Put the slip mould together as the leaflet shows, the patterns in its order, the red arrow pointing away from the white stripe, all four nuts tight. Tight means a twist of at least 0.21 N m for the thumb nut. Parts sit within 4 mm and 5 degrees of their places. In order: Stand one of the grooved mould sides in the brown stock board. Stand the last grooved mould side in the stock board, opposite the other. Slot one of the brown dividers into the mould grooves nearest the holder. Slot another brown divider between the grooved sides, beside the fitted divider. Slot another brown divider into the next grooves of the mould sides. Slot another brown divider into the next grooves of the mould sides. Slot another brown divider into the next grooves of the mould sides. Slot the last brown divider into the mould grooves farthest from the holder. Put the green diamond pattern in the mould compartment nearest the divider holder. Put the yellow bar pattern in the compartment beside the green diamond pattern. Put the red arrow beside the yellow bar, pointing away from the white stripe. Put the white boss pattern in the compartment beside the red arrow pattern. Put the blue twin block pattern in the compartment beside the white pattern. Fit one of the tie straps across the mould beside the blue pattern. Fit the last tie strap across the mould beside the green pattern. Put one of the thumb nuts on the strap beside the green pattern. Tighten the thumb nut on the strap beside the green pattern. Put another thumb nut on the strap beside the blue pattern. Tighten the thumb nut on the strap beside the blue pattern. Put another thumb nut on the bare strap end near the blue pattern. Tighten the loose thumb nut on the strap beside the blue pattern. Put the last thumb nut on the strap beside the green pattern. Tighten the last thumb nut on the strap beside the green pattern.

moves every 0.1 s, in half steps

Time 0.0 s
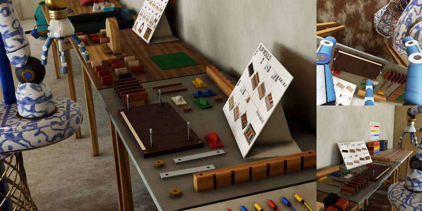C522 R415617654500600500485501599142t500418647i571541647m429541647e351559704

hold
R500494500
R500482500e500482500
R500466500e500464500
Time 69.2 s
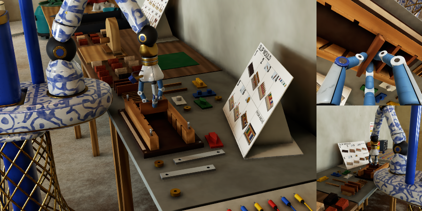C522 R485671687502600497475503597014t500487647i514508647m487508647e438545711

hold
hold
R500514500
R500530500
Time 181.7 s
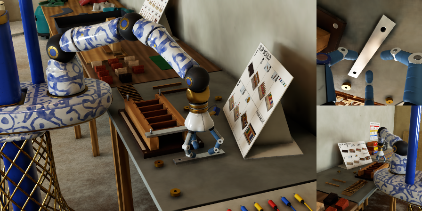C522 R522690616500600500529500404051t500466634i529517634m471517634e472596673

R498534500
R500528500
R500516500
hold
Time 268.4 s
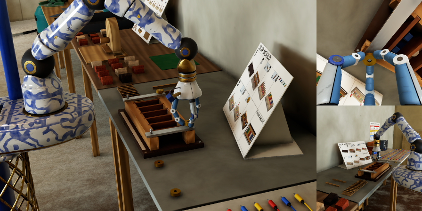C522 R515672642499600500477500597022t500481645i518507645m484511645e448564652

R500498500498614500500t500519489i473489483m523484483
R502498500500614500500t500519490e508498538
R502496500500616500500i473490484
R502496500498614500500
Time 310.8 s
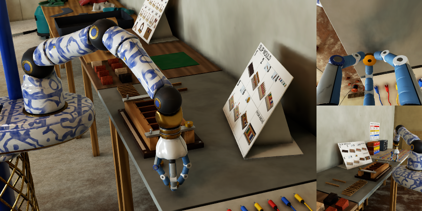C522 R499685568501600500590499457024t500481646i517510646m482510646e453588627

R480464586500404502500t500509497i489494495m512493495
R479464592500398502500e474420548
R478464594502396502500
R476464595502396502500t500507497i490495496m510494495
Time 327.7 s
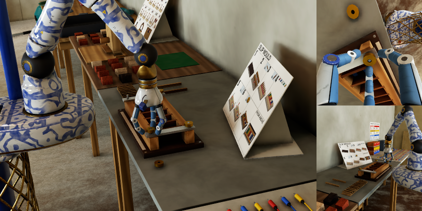C522 R483672632500600500424500565043t500471646i525515647m474515647e429551646

R500500500t500502500i497498500m503498500
R500500500500502500500t500508500i493495500m508496500
Rt500502500i497498499m503498499
R500500500500504500500t500510496i487492494m513493494
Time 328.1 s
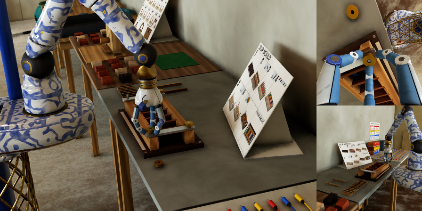C522 R483672632500600500424500565032t500476646i521512647m479512647e429551646

R500500500500506500500t500503500i496498500m503498500
R500500500500510500500i501501501m498501501
R500498500500520500500t500501500i496498499m504497499
R500500500498556500500t500511495i484491491m517490491
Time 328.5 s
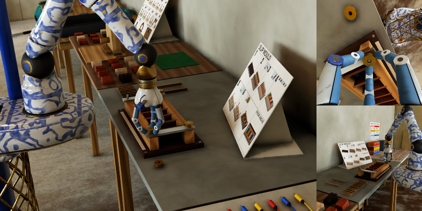C522 R483672632500600500430500572027t500479646i518510646m480511646e429551647

R500500500498592500500t500514493i480489489m521488488
R500498500500610500500t500514493i480490489m520488488
R500498498500614500500t500516491i478489486m522487486e513498533
R500498498498616500500t500518490i475487484m524486484
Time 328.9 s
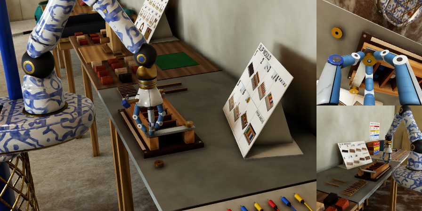C522 R483673633500600500496500600023t500481645i517509645m483510645e431550652

R500498500498614500500t500519490i474486483m526485483
R500498500500614500500
R500498498500614500500m525486483
R500498500498614500500
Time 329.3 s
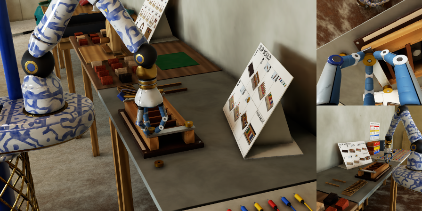C522 R483673633500600500572500569022t500481645i517508645m484510645e434550658

R500498500498614500500
R500498498500614500500
R500498498500614500500i473488483
R500498498498614500500
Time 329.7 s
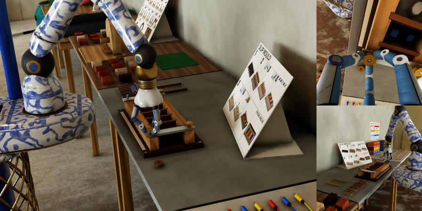C522 R483673632500600500600500494022t500481645i517508645m484509645e436551664

R500498498498616502500
R500498498500616500500
R500498498500614500500e514510537
R500496498498614500500
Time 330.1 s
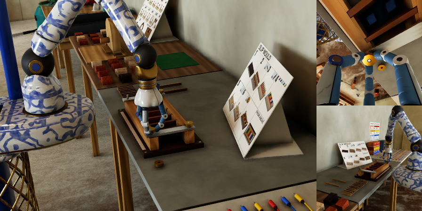C522 R483673633500600501562501422022t500481645i517508645m484509645e439553670

R500498498498614500500
R500498498498614500500
R501496496500614500500
R501496496500614500500
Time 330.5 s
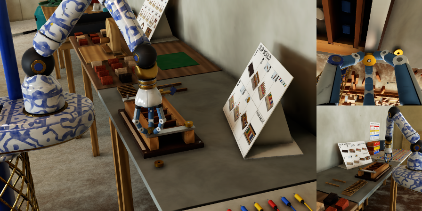C522 R483673633500600500484500401022t500481645i517509645m483509645e442556677

R501498496498614500500
R501496496498616502500
R501496496498616500500t500520489i475488484m526488483e519528542
R501498496500614500500
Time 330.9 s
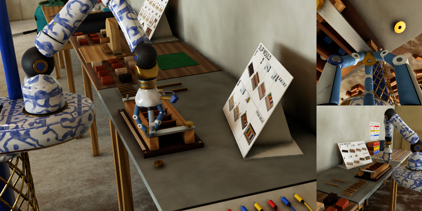C522 R483673633500600500416500446022t500481645i516509645m482508645e446561685

R501496496500614500500
R501496496498614500500
R501496496498606500500
R499496496500568500500m527487482
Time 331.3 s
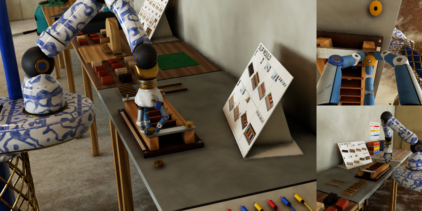C522 R483673633500600500403500524022t500482644i516510645m482509645e449567693

R499496496500526500500
hold
hold
Rt500514493i481489489m522490488
R499496496500496500500t500505498i493496497m508496497
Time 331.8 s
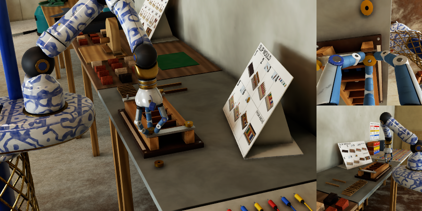C522 R483673633500600500406500535022t500482644i516510645m482509645e450568693

R499496496500488500500t500499500i501500500m499500500
R498498498500476500500t500499500i501500500m499500500
R498500498500440502500t500498499i501500499m500501499
R498500500500406502500t500498500i502501500m500501499e489480478
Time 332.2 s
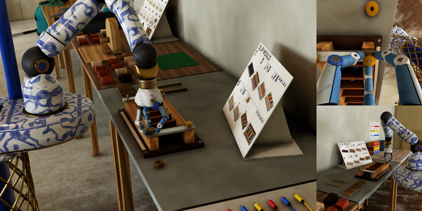C522 R483673632500600500401500515028t500480645i518511646m478510646e449566691

R500500500500388500500t500494500i506503500m498503499
R500500502502386500500t500493501i507503501m496504500
R500500502502386500500t500494502m496503501
R500500500500386500500
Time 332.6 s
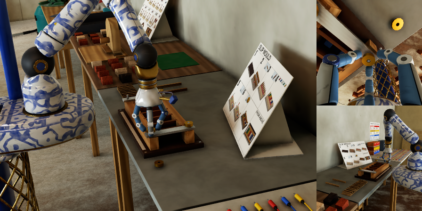C522 R483673632500600500422500437039t500473646i524514646m476514646e445560684

R500498500500386500500
R500498500502386500500t500499500
R500500500502386500500
R500500500500386500500
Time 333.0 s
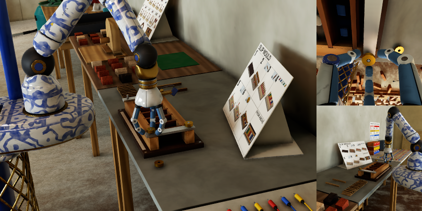C522 R483673632500600500494500400042t500471646i525514646m475514646e442556676

R498500500500386500500e487488471
R500498500502386500500
R500500500502386500500
R500500500502386500500
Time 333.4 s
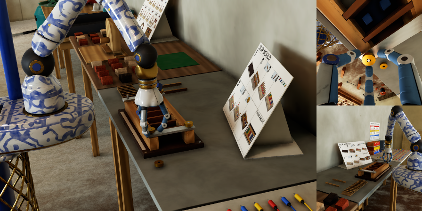C522 R483673632500600500570500429042t500471646i525514646m475514646e439553670

R498500500500386500500
R500498500500386500500
R500498500502386500500
R500500500502386500500
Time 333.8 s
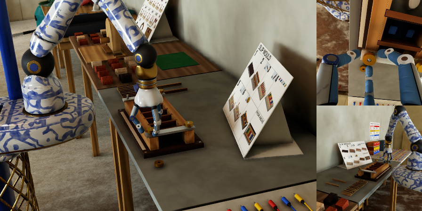C522 R483673632500600500600500504042t500471646i525514646m475514646e436551663

R500500500500386500500
R500500500500386500500
R500500500502386500500
R500500500502386500500
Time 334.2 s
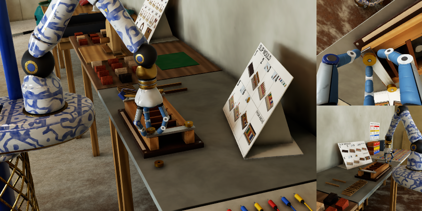C522 R483673632500600500564500577042t500471646i525514646m475514646e433550657

R500500500500386500500e493498481
R500498500500386500500
R500500500500386500500
R500500500500388500500
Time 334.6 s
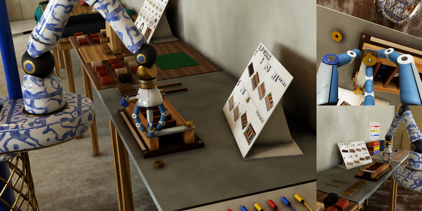C522 R483673632500600500486500599042t500471646i525514646m475514646e431550652

R500500502502386500500
R500500500502394500500
R498500498500432500500
hold
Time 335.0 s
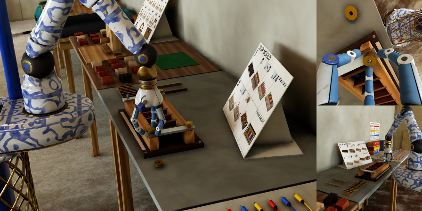C522 R483673632500600500427500569042t500471646i525514646m475514646e429551647

R500498502500496500500
hold
hold
Rt500502500i498499500m502499500
R500500500500502500500t500508500i493496500m507496500
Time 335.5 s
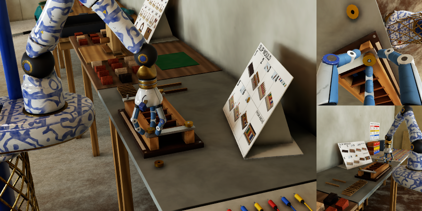C522 R483672632500600500424500565041t500471646i524514646m475514646e429550647

R500500500500504500500t500504500i498499500m502499500
R500500500500506500500t500507498i491495497m509495497
R500500500500510500500t500502500i499499500m502499500
R500500500500520500500t500503501i497498501m503498501
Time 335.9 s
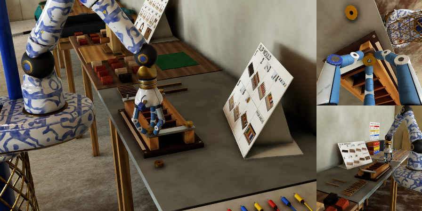C522 R483673632500600500427500568027t500478645i519511645m481511646e429551647

R500500500500556500500t500502501i502501501m498501501
R500500500500592500500t500502499i496498498m504498498
R500500500498610500500t500511495i485492492m515491492
R500500500498614500500t500518490i476487485m525485485
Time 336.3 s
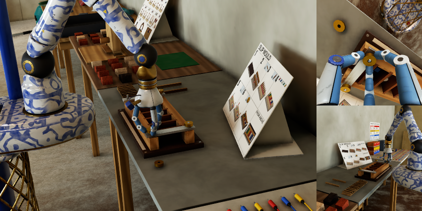C522 R483673632500600500476500597025t500480646i518510645m482511646e431550651

R500498500498616500500t500520489i475486484m525485484
R500498500500614500500e513500533
R500498500500614500500
R500498500498614500500
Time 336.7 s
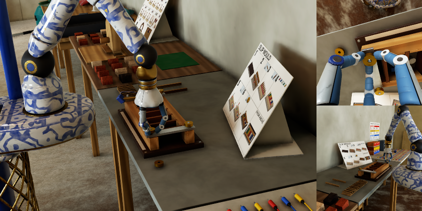C522 R483673632500600500556500583022t500481645i518509645m484509645e434550657

R500498500498614500500i474487484
R500498500500614500500
R500498500500614500500
R500498500498614500500
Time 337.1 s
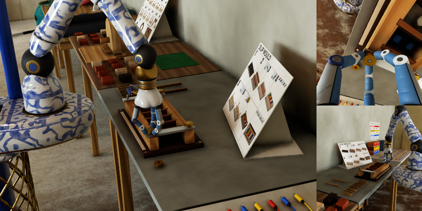C522 R483673632500600500599500514022t500481645i517509645m484509645e436551662

R500498500498614500500
R500498500500614500500
R502498500500614500500m523488485
R502498498500614500500
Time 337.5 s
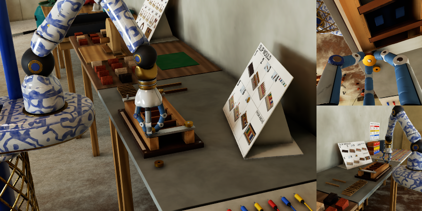C522 R483673633500600500577500436022t500481645i517509645m484509645e438553668

R502496498498614500500e516514539
R502496498498614500500
R502498498498614500500
R500498498500614500500
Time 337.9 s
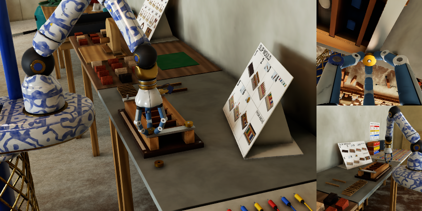C522 R483673633500600500505500400022t500481645i517509645m483508645e442555676

R500496498498614500500i476486484m525489485
R500496498498614500500
R500498498498616500500
R501498496500614500500
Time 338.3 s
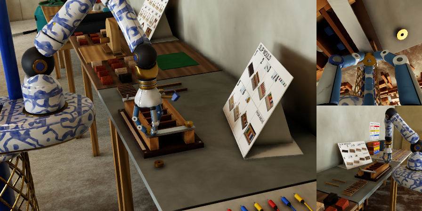C522 R483673633500600500429500430022t500481645i517509645m483509645e445559684

R501496496500614500500e520530540
R501496496498614500500
R500496498498616500500
R500496498498606500500
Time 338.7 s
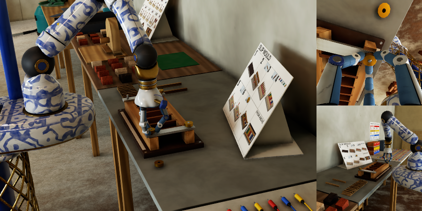C522 R483673633500600500400500506022t500481645i517509645m483509645e449566692

R501498496500568500500
R500496498500526500500
Rt500517491m524488485
hold
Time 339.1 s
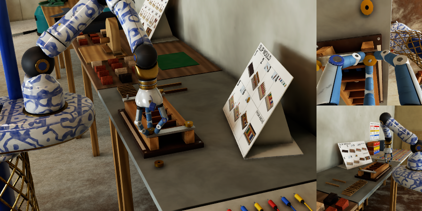C522 R483673633500600500407500536022t500482645i517509645m484510645e450568694

Rt500513494i481489489m518491490
Rt500505498i493496497m507497497
R498496498500496500500t500499500i501500500m499500500
R498498498500488500500t500499500i501500500m499500500
R498498498500476500500t500498500i501500500m499500500
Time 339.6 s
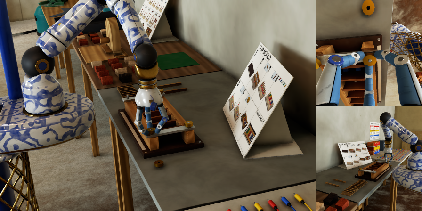C522 R483673633500600500405500530027t500480646i519510646m481510646e450568694

R498500498500438500500t500498499i502501499m499501499
R498500500500402502500t500494500i505503500m496504500
R498500500500384502500t500494501m495505500
R500500502502380500500t500494501i504503501e483474467
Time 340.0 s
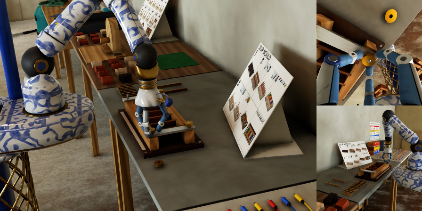C522 R483673632500600500408499462038t500474646i523513646m476514646e447563688

R500500500502378500500m497501500
R500500500500378500500m499500500
R500498500500380500500i501501500
R500498500502382500500
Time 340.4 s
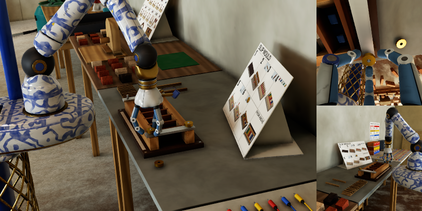C522 R483673633500600500471500404042t500471646i525514646m475515646e443558680

R500500500502380500500
R500500500502380500500
R498498500500380500500
R500498500502380500500
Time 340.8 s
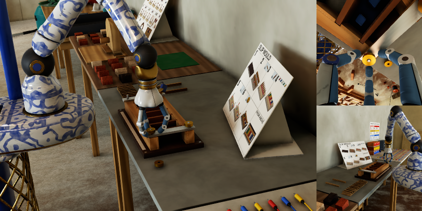C522 R483673633500600500555500417043t500471646i525515646m475515646e440554672

R500500500502380500500
R500500500502380500500
R500500500500380500500e490492474
R500500500500380500500
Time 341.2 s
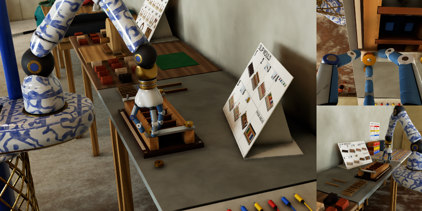C522 R483673632500600500599500489043t500471646i525515646m475515646e437552665

R500500500502380500500
R498500500502380500500
R500498500500380500500
R500500500500380500500
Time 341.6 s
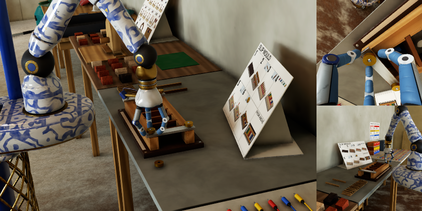C522 R483673633500600500572500570043t500471646i525515646m475515646e434551659

R500500500500380500500
R500500500502380500500
R500500500502380500500
R500500500500380500500e491502478
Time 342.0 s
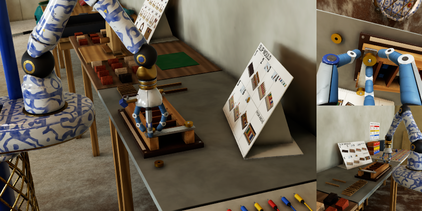C522 R483673632500600500492500600042t500471646i525515646m475514646e432550652

R500500500500382500500
R500500502500388500500
R500500500500430500500
R500500500500472500500
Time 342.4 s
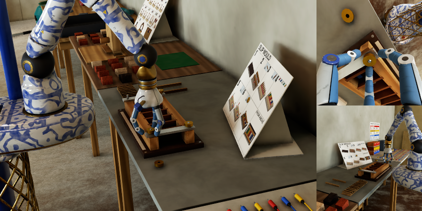C522 R483673632500600500434500575043t500471646i525515646m475515646e430551648

hold
hold
Rt500502500i498499500m502499500
R498500500500504500500t500507500i494496500m507496500
Rt500506500i495497500m505497500
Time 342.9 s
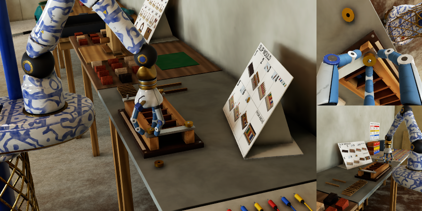C522 R483673632500600500434500575038t500474646i523514646m477513646e430551648

R500498500500506500500t500505498i492495497m508495497
R500498500500510500500t500500501i499499500m501500500
R500500500500520500500t500503501i498498501m499501501
R500500498500554500500t500502501i503502501
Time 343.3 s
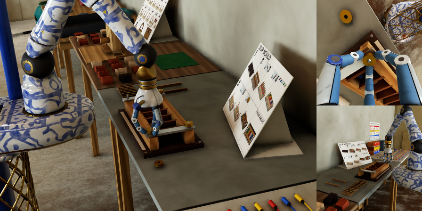C522 R483673633500600500438500579029t500477646i519511646m480511646e430550649

R500500498500588500500i500501500m500499500
R502500500500604500500t500509496i488494495m513490494
R500500500498610500500t500518491i477487487m523482486
R503500496498610500500t500523487i473484482m527475480
